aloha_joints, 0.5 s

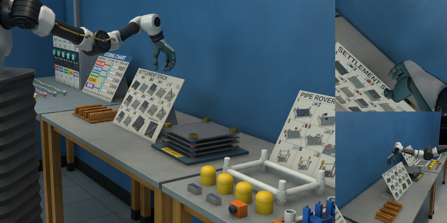R joints 58 27 48 7 -82 17, 600 -526 291, -13 11 -98, 79 -58 -17, 35, tips 15 22 124, 21 72 125, 4 71 125, -12 72 122, -28 74 109. Torso joints 447. Base. Camera -1662 -1131 615, 95 24 -22, 25 -97 0
[1.016, 0.478, 0.831, 0.131, -1.429, 0.296, 0.36, 0.015, 0.022, 0.124, 0.021, 0.072, 0.125, 0.004, 0.071, 0.125, -0.012, 0.072, 0.122, -0.028, 0.074, 0.109, 0.447, 0.000, 0.000, 0.000]

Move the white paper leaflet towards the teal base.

[0.995, 0.424, 0.987, 0.112, -1.508, 0.267, 0.73, 0.015, 0.004, 0.124, 0.021, 0.090, 0.125, 0.004, 0.090, 0.125, -0.012, 0.089, 0.122, -0.027, 0.090, 0.109, 0.447, 0.000, 0.000, 0.000]
